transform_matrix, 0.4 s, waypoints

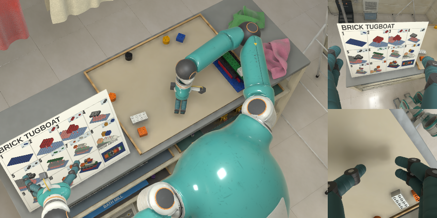R 357 -147 87, 0 0 -100, -67 74 0, 47, tips 0 -36 145, 12 28 146, -12 29 146. L 328 426 379, 72 -37 -58, -38 -92 11, 126, tips 0 75 145, 12 -74 147, -12 -74 147. Base. Camera -225 591 1720, 32 -36 -87, -68 -73 5
right matrix: -0.742 -0.670 0.001 0.357 -0.670 0.742 0.004 -0.147 -0.004 0.002 -1.000 0.087; gripper: 0.047; thumb: 0.000 -0.036 0.145; index: 0.012 0.028 0.146; middle: -0.012 0.029 0.146
left matrix: 0.576 -0.379 0.724 0.328 -0.140 -0.919 -0.369 0.426 0.805 0.111 -0.582 0.379; gripper: 0.126; thumb: 0.000 0.075 0.145; index: 0.012 -0.074 0.147; middle: -0.012 -0.074 0.147
base: 0.000 0.000 0.000

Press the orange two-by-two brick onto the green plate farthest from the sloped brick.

right matrix: -0.550 -0.835 -0.005 0.373 -0.835 0.550 0.008 -0.051 -0.004 0.008 -1.000 0.077; gripper: 0.039; thumb: 0.000 -0.030 0.145; index: 0.012 0.027 0.146; middle: -0.012 0.027 0.146
left matrix: 0.575 -0.380 0.725 0.328 -0.140 -0.918 -0.370 0.426 0.806 0.111 -0.581 0.379
